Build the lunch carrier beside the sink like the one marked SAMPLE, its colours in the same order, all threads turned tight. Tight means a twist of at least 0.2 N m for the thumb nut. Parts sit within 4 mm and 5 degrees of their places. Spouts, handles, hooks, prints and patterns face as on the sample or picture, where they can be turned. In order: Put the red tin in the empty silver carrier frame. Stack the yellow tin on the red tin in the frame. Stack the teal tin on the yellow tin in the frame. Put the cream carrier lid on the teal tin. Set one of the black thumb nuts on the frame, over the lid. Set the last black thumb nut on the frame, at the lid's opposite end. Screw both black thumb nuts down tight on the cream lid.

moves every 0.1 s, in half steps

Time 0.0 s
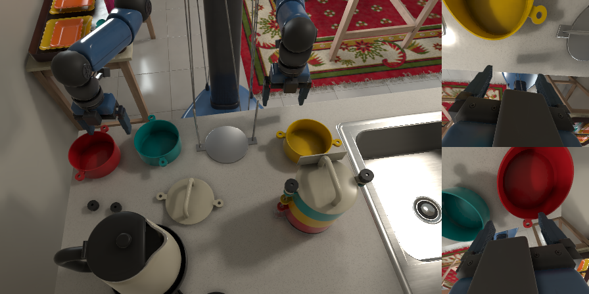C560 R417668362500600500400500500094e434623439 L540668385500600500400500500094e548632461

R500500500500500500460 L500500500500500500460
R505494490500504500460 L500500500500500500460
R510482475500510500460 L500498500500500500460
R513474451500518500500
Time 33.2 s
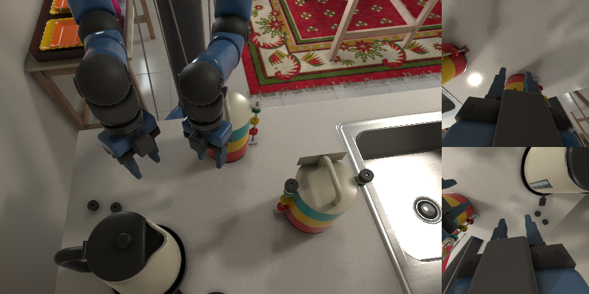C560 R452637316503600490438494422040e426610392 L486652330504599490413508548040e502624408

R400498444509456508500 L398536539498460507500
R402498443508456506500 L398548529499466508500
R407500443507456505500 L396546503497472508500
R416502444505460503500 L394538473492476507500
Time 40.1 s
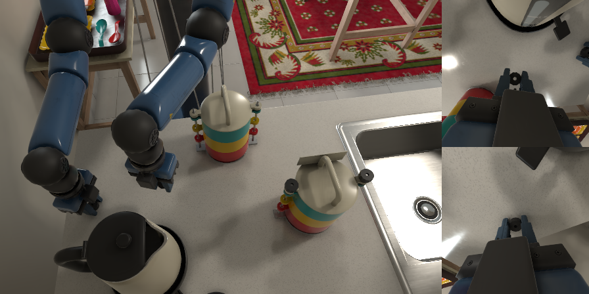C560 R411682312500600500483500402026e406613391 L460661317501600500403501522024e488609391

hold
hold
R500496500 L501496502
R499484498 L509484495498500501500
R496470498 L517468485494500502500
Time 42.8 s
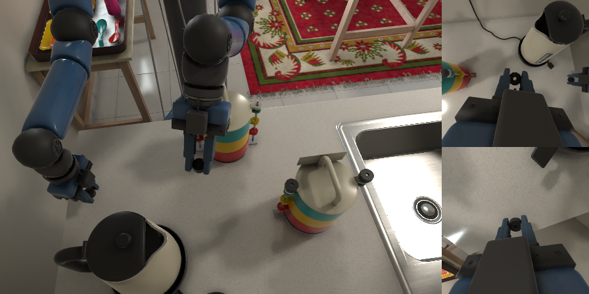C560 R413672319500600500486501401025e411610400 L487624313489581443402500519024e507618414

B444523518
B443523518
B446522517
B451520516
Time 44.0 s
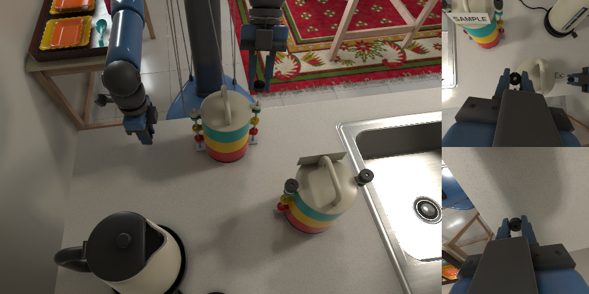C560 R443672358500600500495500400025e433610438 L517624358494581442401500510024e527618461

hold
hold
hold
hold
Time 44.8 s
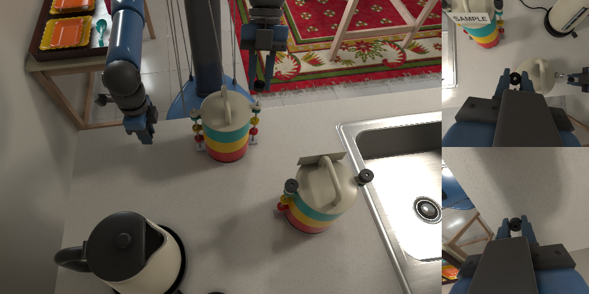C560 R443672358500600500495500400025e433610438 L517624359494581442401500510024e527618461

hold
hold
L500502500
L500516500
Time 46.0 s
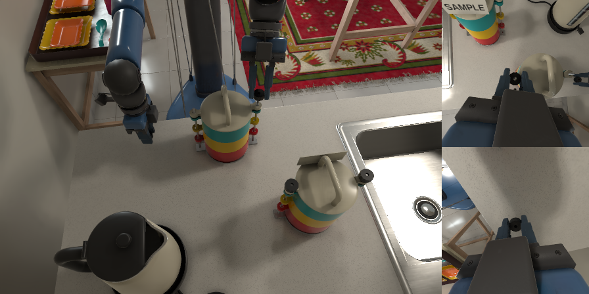C560 R443671359500600500495500400025e433610438 L518632359494581442401500510024e528620464

L500502500
L499506498
L497508500
L498508501
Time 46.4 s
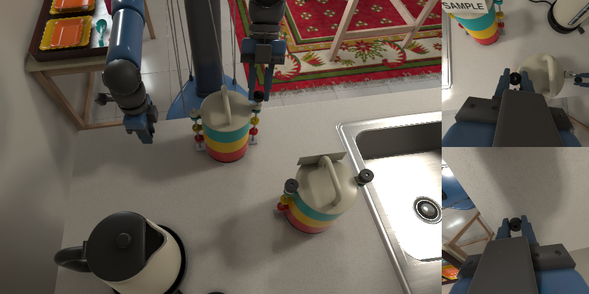C560 R443671359500600500495500400025e433610438 L517633359494581442401500510024e528620465

L500508500
L500506500
L500506500
L500508500
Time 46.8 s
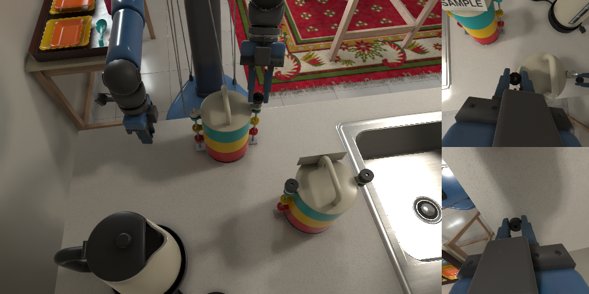C560 R443671359500600500495500400025e433610438 L517635359494581442401500510024e528621465

L500510500
L500510500
hold
L500500500
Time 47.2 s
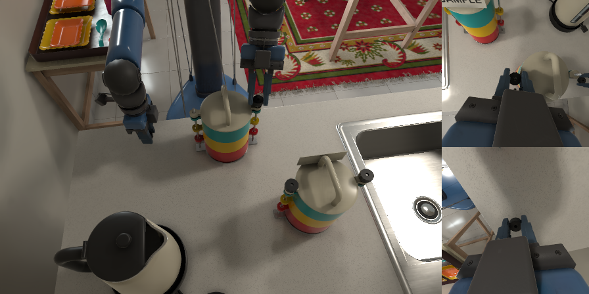C560 R443671359500600500495500400025e433610438 L517637359494581442401500510024e528621466

hold
hold
R508486501500488500500 L500500500500500500516
R517472498500472500500
R527456497500456500500
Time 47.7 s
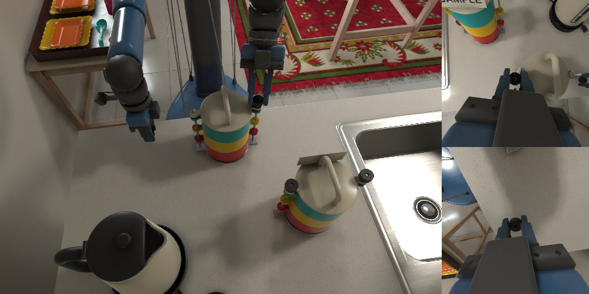C560 R446667359500600500510500400025e434610438 L517637359494581442401500510024e528621466

R536444498500444500500 L500496500
R540438497500438500500 L500480500
R541436496500436500500 L500462500503498500500
R540436497500436500500 L500462503517490504500
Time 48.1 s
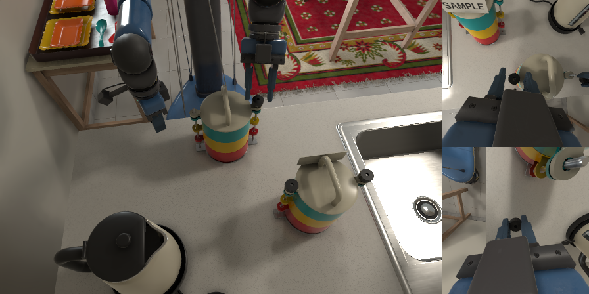C560 R455653358500600500554500416025e438607436 L517632359494582444400499509040e528620464

R541436498500434500500 L500470506532480509500
R541436496500434500500 L501480507540470512500
R541438496500436500500 L501492507545462511500
R543440497500436500500 L501498504542456511500
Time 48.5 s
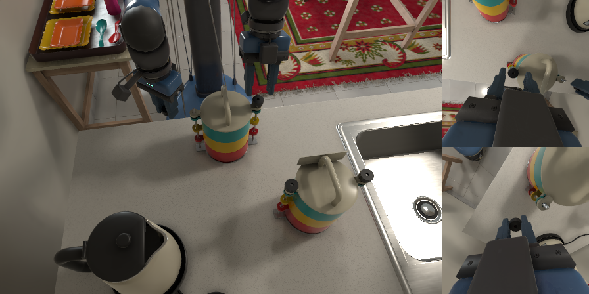C560 R464640357500600499588499452025e443602433 L517628360497595470402491482040e527609451

R547444496500434500500 L501498504536450508500
R553458496500436500500 L502498506531446508500
R557472495500442500500 L500496506525444507500
R548488497500456500500 L500498503520442504500
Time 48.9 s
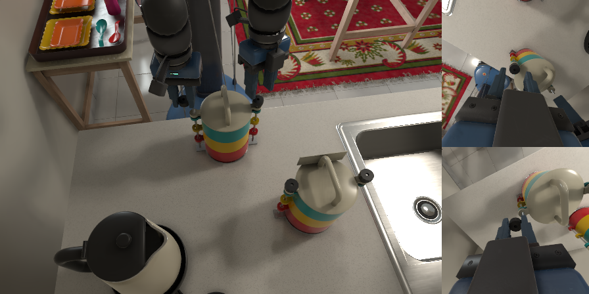C560 R475631356500600500600500497025e450596429 L518628361499600491419494442040e526599441

R536498498500470500500 L500498500517444501500
R517502498500484500500 L499498498511454501500
R504500499 L499498498508466501500
L498498501506480500500
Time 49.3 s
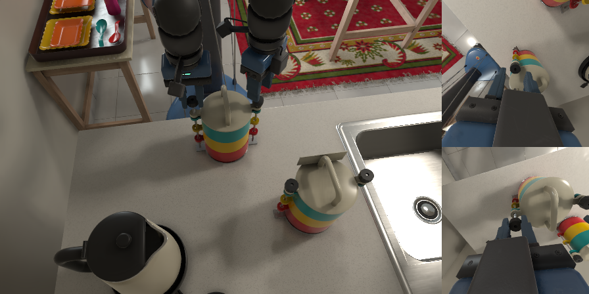C560 R479632356500600500600500507025e452593429 L518628361500600500441500419040e525592437

L500498500500494500500
hold
hold
hold
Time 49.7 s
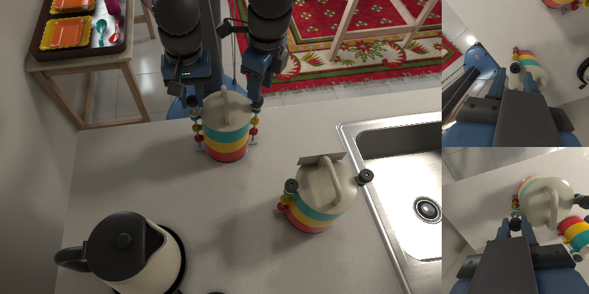C560 R479632356500600500600500507025e452593429 L518628361500600500442500419040e525592437

hold
hold
R501500502 L498498501
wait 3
R500500500
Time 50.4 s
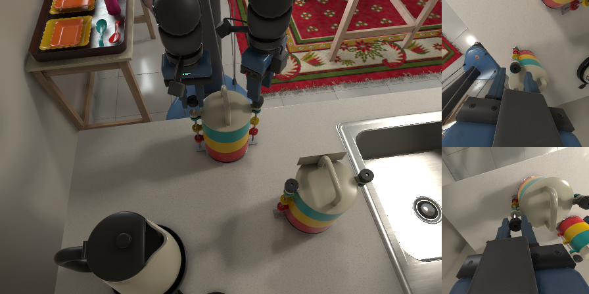C560 R479632356500600500600500507025e452593429 L517628361500600500441500419040e525592437

R498506501
R498508501
R498508501
R498508501
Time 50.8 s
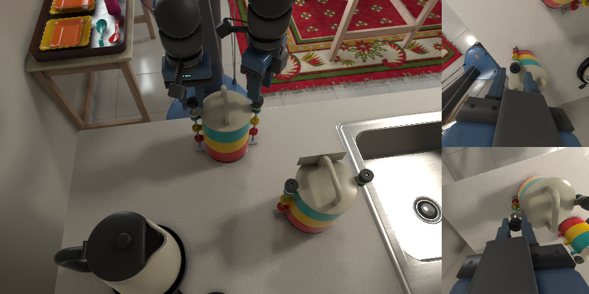C560 R479633356500600500600500507025e452594429 L517628361500600500441500419040e525592437

R498508501
R498508501
R500508500
R500506500
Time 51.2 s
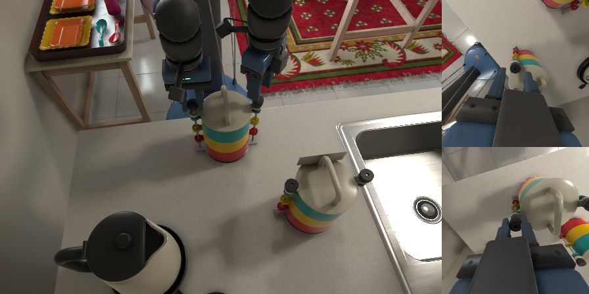C560 R479635356500600500600500507025e452595429 L517628361500600500441500419040e525592437

R500504500
R500506500
R500508500
R501510502
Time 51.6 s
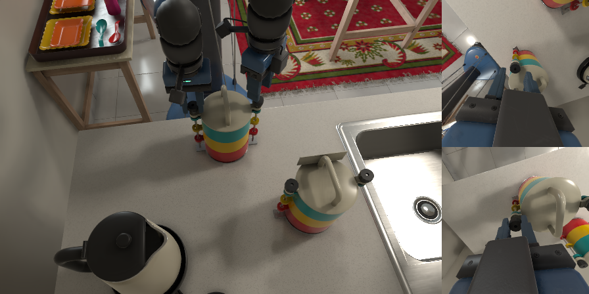C560 R479637356500600500600500507025e452595430 L517628361500600500441500419040e525592437

R501510502
R500506500
hold
hold
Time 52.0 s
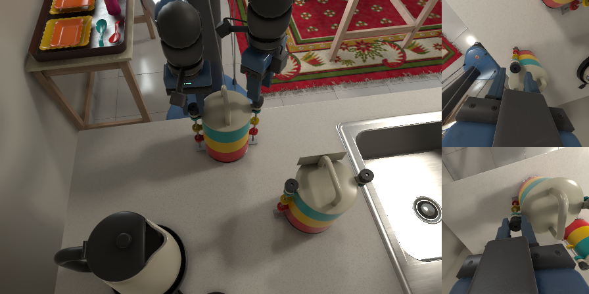C560 R479638356500600500600500507025e452595430 L517628361500600500441500419040e525592437

L500522500
L500544500
L501548502
L500540500
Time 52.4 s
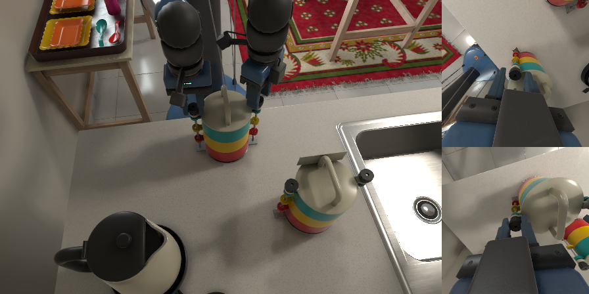C560 R479638356500600500600500507025e452595430 L518636361500600500441500419040e525594438

L500524500
hold
hold
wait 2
R500500500500500500504 L500500500500502500480
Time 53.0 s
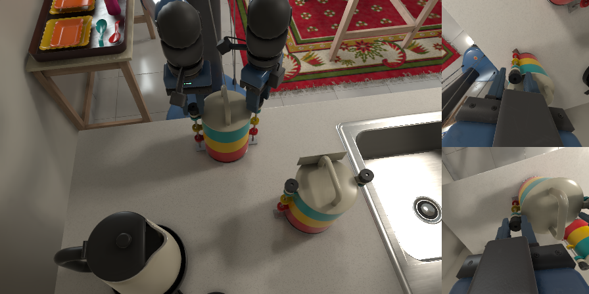C560 R479638356500600500600500507025e452595430 L517638361500600500441500419040e525595439

R500500500500504500500 L500500500500504500500
R500500500500514500500 L500498500500514500500
R500500500500530500500 L500498500500528500500
R500500500500562500500 L500500500500562500500
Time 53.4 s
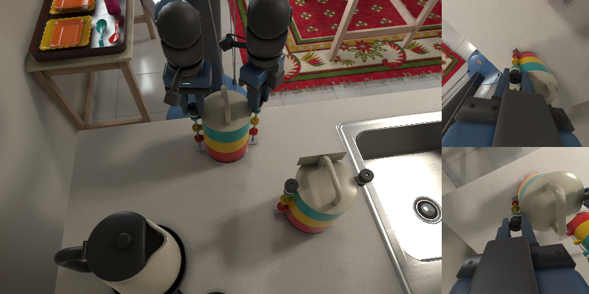C560 R479638356500600500599500489026e452595430 L518638361500600500428500431025e525595439

R500502500500594500500 L500500500500594500500
R500502500500608500500 L500500500500608500500
R500502500500612500500 L500500500500612500494
R500502500500612500500 L500500500500612500500
